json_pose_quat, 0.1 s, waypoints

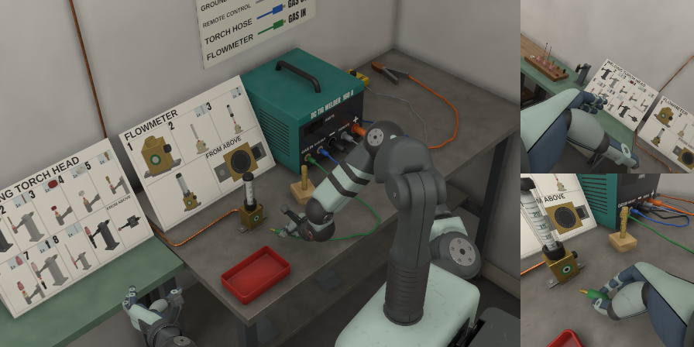R 552 -266 48, 65 33 -69, 25 -94 -21, 3, tips 14 29 104, 13 51 105, 5 38 53, -8 36 47. L 491 202 296, 51 -83 -23, -83 -54 13, 81, tips 13 10 103, 18 -89 104, 3 -89 105, -11 -90 102. Base. Camera -272 686 1322, 52 -56 -65, -76 -65 -6
{"right": {"position": [0.552, -0.266, 0.048], "rotation": [0.148, -0.916, -0.080, -0.365], "gripper": 0.003, "thumb": [0.014, 0.029, 0.104], "index": [0.013, 0.051, 0.105], "middle": [0.005, 0.038, 0.053], "ring": [-0.008, 0.036, 0.047]}, "left": {"position": [0.491, 0.202, 0.296], "rotation": [0.337, 0.708, -0.339, 0.520], "gripper": 0.081, "thumb": [0.013, 0.010, 0.103], "index": [0.018, -0.089, 0.104], "middle": [0.003, -0.089, 0.105], "ring": [-0.011, -0.090, 0.102]}, "base": [0.000, 0.000, 0.000]}

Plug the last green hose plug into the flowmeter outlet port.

{"right": {"position": [0.561, -0.263, 0.044], "rotation": [0.136, -0.918, -0.005, -0.373], "gripper": 0.001, "thumb": [0.016, 0.039, 0.101], "index": [0.015, 0.040, 0.101], "middle": [0.005, 0.038, 0.052]}, "left": {"rotation": [0.337, 0.707, -0.339, 0.520]}}
